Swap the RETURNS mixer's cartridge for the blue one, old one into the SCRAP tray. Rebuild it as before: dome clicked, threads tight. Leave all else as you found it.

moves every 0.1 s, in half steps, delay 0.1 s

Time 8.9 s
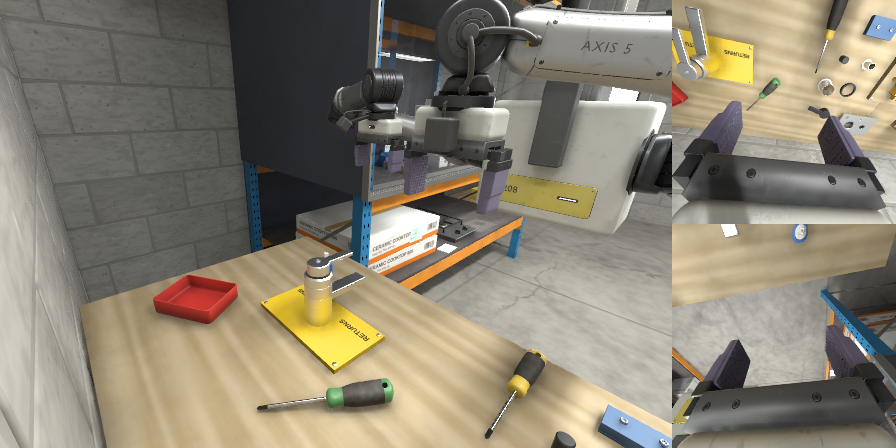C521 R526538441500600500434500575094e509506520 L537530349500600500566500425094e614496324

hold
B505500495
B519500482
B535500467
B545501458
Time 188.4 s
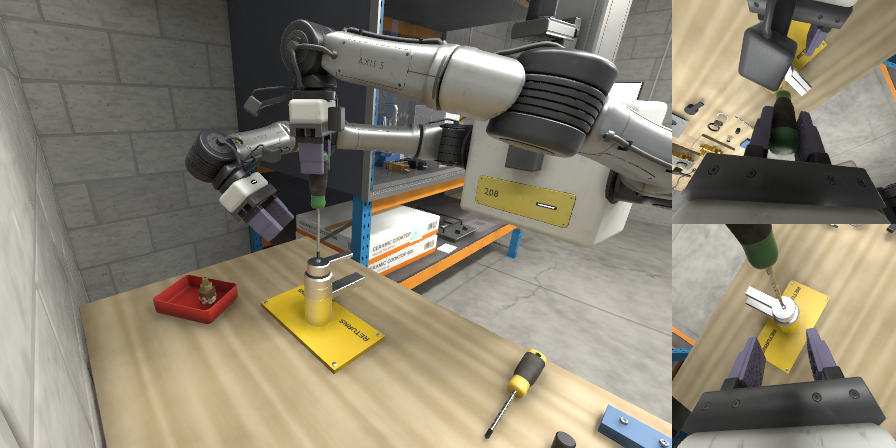C521 R476557388569571485479500402052e489520463 L492528385502600501511499599028e561500345

L500500496500390500500
L500498496500384500500
L500500496500384500500e507490493
L502500496500382500500
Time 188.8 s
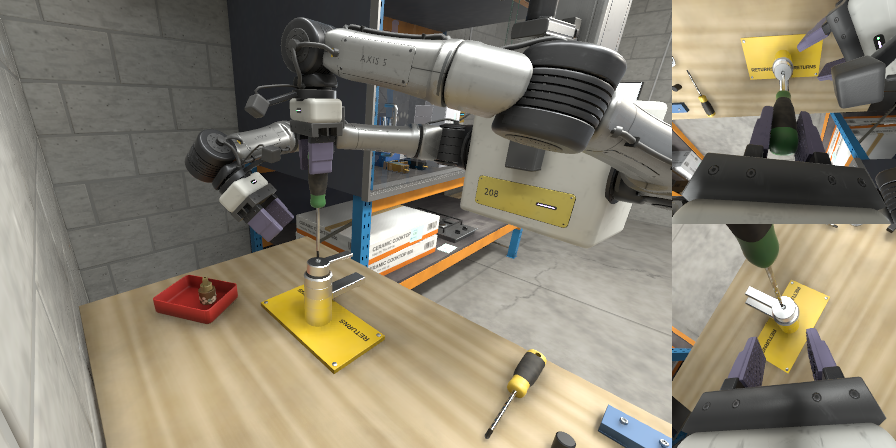C521 R476557388569571485479500402052e489520463 L492528384501600502436499577028e562498344

L504500496500382500500
L504500498500384500500e508486495
L504498498500384500500
L504498498500384500500e508482497
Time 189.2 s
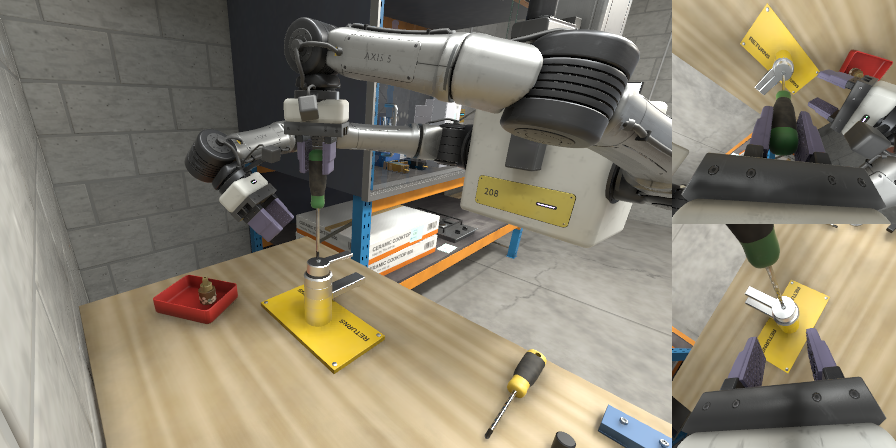C521 R476557388569571485479500402052e489520463 L493528384499600502400499504028e563496342

L504498500502382500500
L504500502500384500500e508480501
L502500502500382500500
L502498504500382500500
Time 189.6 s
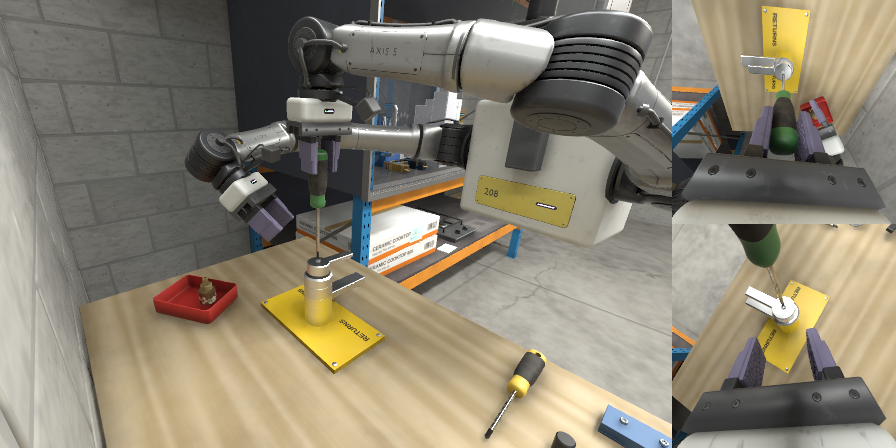C521 R476557388569571485479500402052e489520463 L494528384498600501431499428028e565492342

L502500504502384500500e507480507
L502500504500384500500
L502498504500384500500
L500500504500384500500e505480514
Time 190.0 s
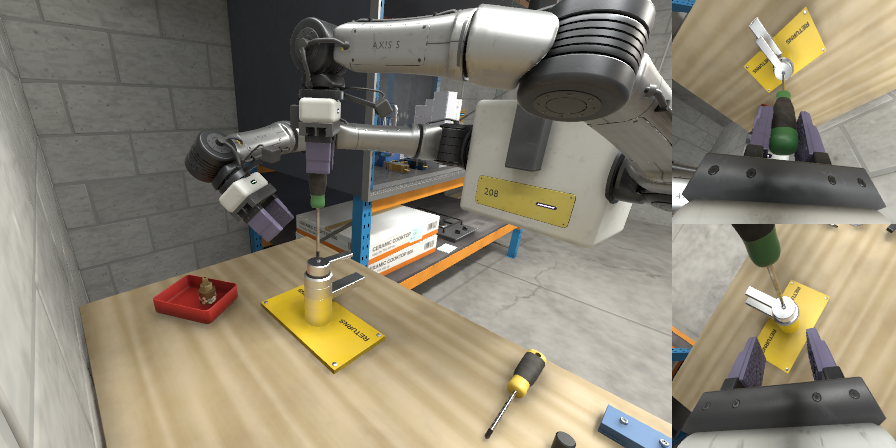C521 R476557388569571485479500402052e489520463 L494528384498600499509499400028e565488344

L500500504500382502500
L498500502500382500500
L498498504502384500500e504482518
L496498502502392500500
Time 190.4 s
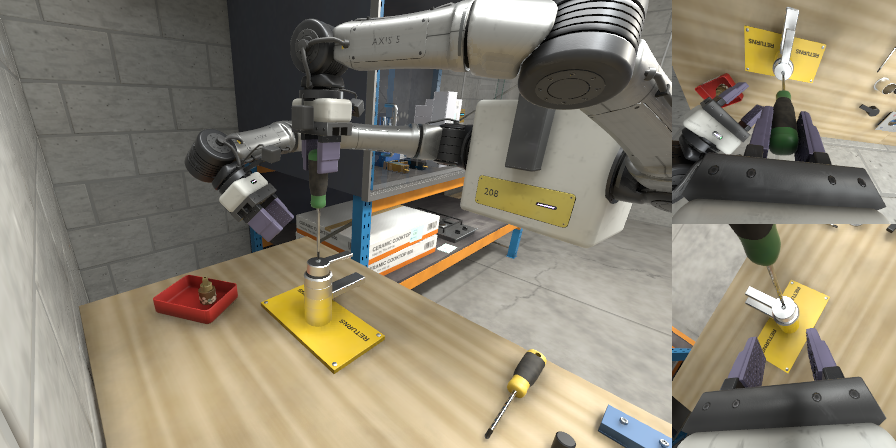C521 R476557388569571485479500402052e489520463 L494528385499600498574499432028e566486347

L498498502500406502500
L498500500500442500500
L500500500500478500500
L500500500500496500500
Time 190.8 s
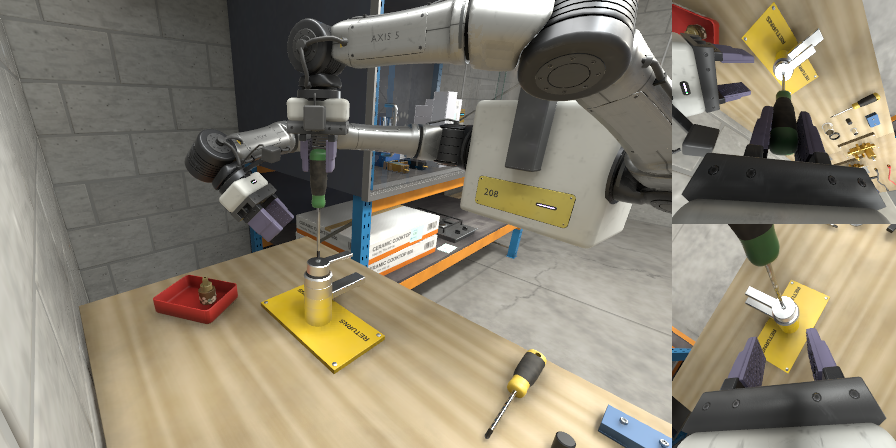C521 R476557388569571485479500402052e489520463 L493528385500600498600500491028e566483349

hold
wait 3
L498500500
L498504498
L500508498
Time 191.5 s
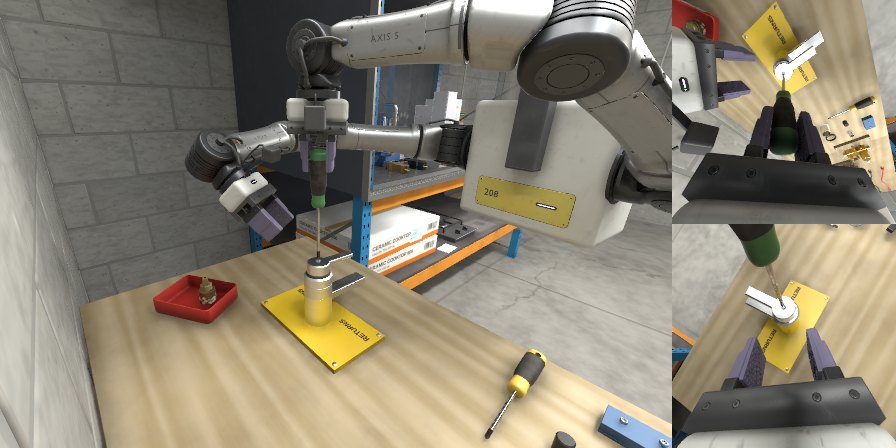C521 R476557388569571485479500402052e489520463 L493528385500600498600500492028e566483350

L500510498500506500500
L500508500500538500500e500502496
L502504498498574500500e499506490
L504504498498600500500
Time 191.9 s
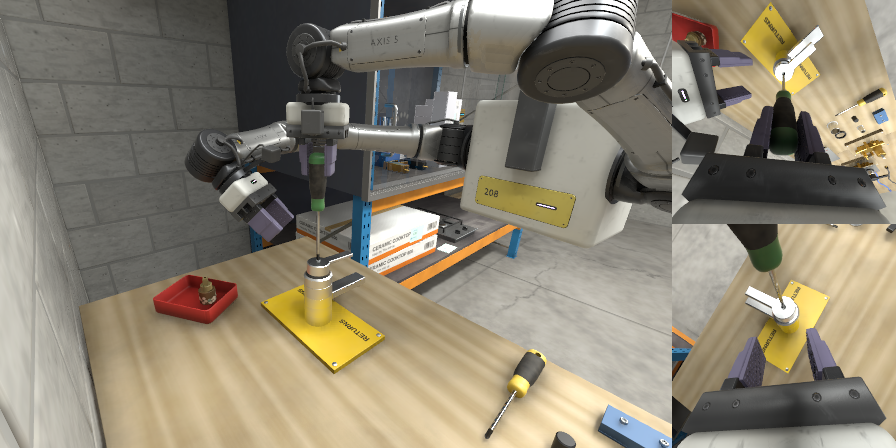C521 R476557388569571485479500402052e489520463 L493530385500600498594500466028e566484348

L502504496500612500500e498518480
L502504494500618500500
L500504496498618500500
L500504496498618500500e497520486
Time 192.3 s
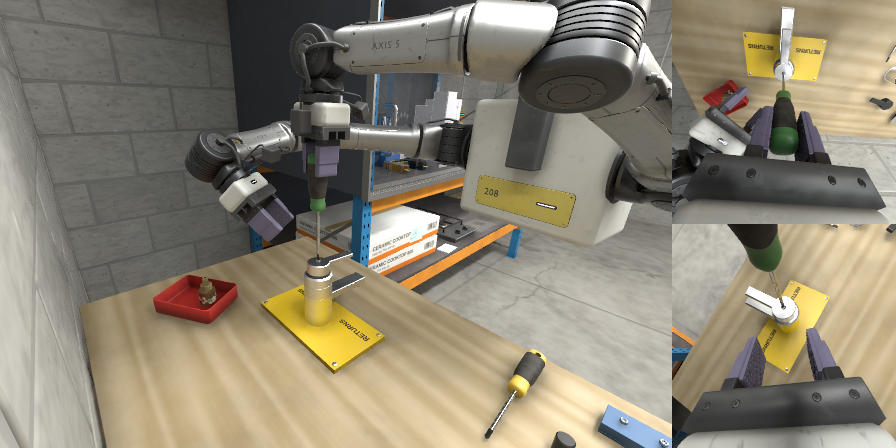C521 R476557388569571485479500402052e489520463 L494530385498600499539500408028e566488344

L499504494500618500500
L499504494500618500500e497518488
L498504496498618500500
L496504496498620502500
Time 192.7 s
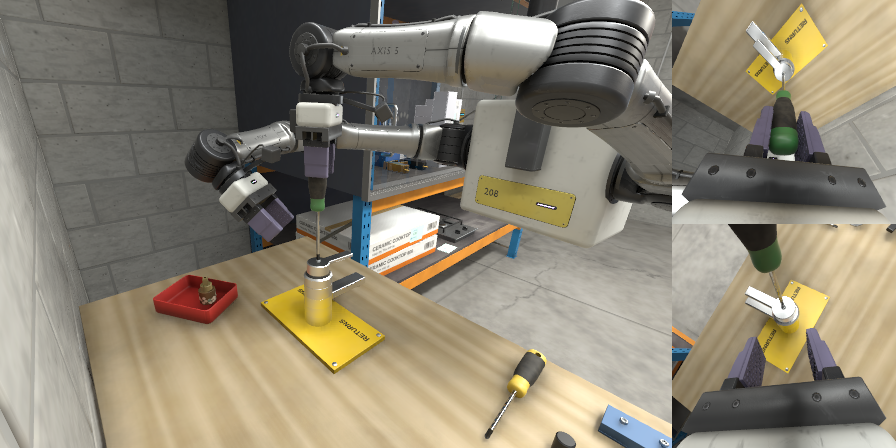C521 R476557388569571485479500402052e489520463 L494530384498600501457500410028e565492342

L496504496498618502500e494518496
L496504496500618502500
L496504498498618502500
L494504500498618502500e492514503
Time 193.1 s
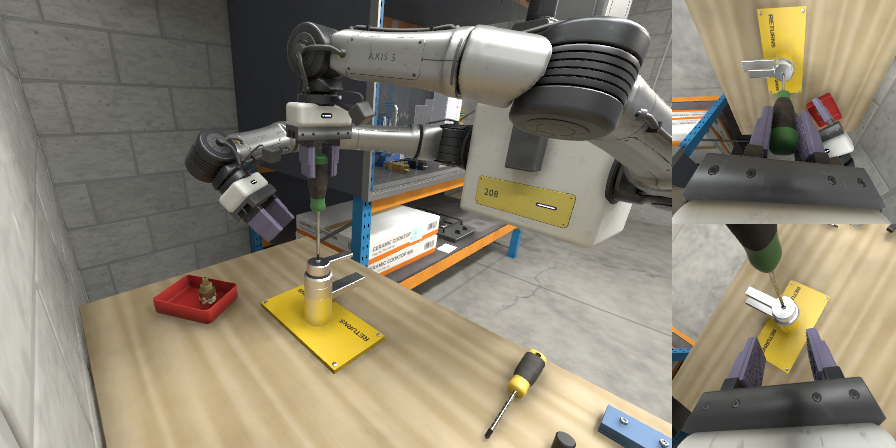C521 R476557388569571485479500402052e489520463 L493530383499600502404500473028e563496341

L494504501498618502500
L494504501498618502500
L496504502500618502500e494512505
L496504502500618502500
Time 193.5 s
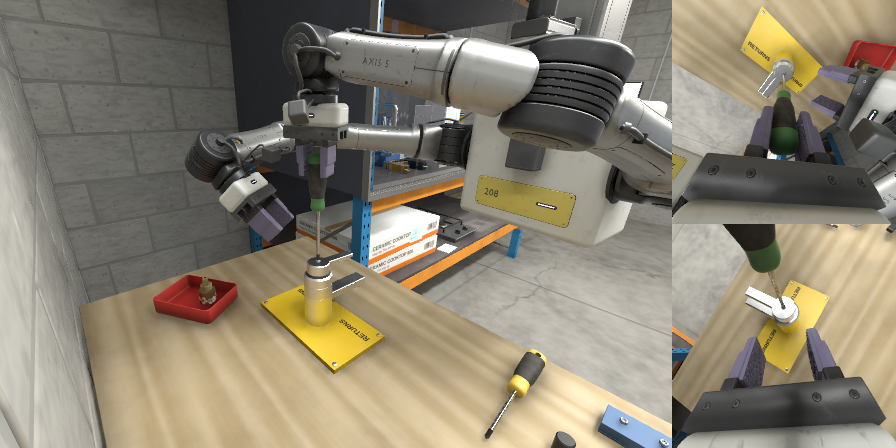C521 R476557388569571485479500402052e489520463 L492530384501600502416500554028e562499343

L498504504500618502500
L498504504500618502500e494512503
L498504504500616500500
L500504504500608500500e496508504
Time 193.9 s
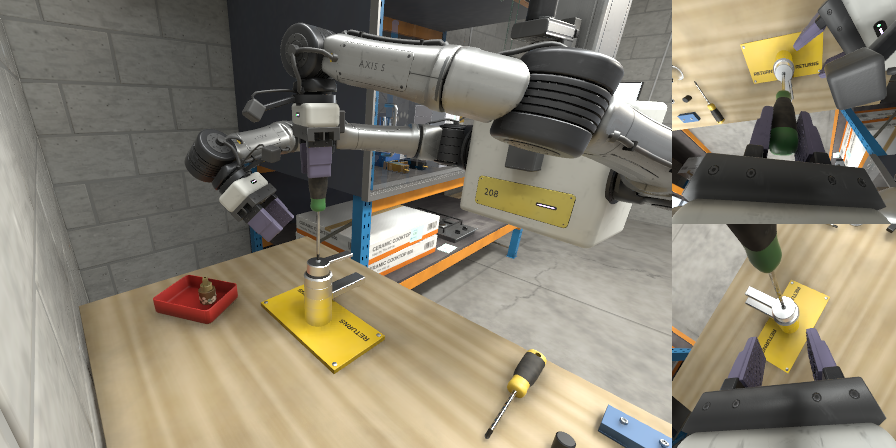C521 R476557388569571485479500402052e489520463 L492530384502600501484500599028e561501344

L500502504500596502500
L500496502500560502500
L500488500500518500500
L498488498502466500500e504486500
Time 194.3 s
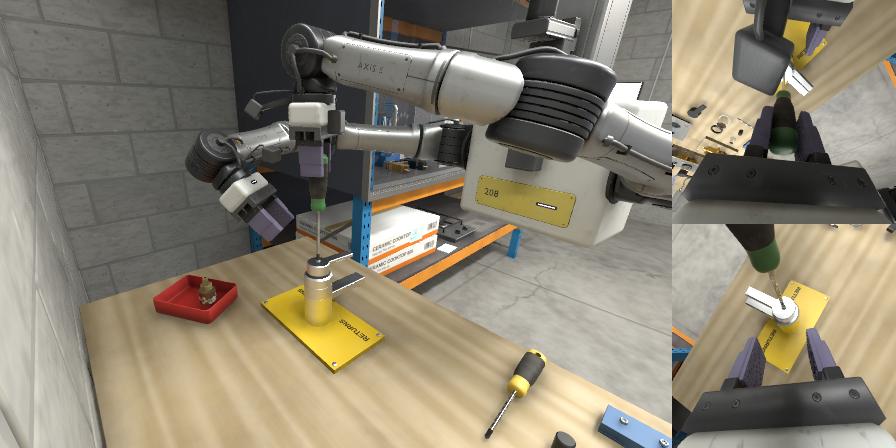C521 R476557388569571485479500402052e489520463 L492529385502600499528500596028e560501345

L498494498502426500500
L500498496500400500500
L500500496500388500500e506490495
L500500496500384500500
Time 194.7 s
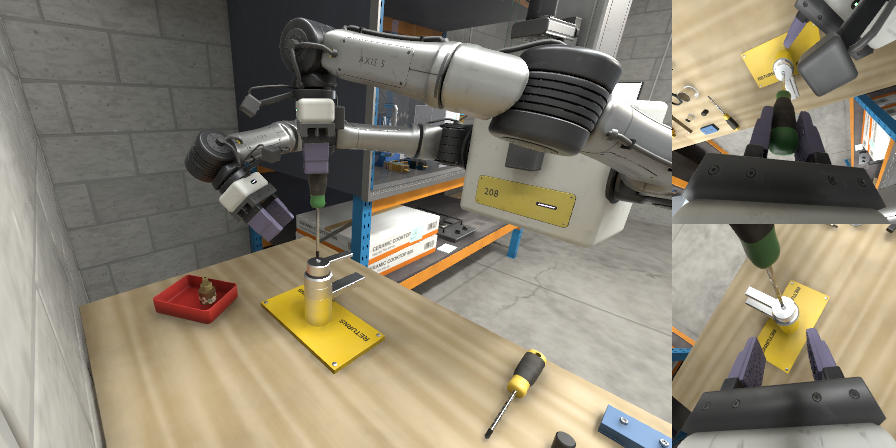C521 R476557388569571485479500402052e489520463 L492528384501600501464499593028e561499344

L502500496500382500500
L502498498500384500500
L502498498500384500500e508486495
L504500498500384500500
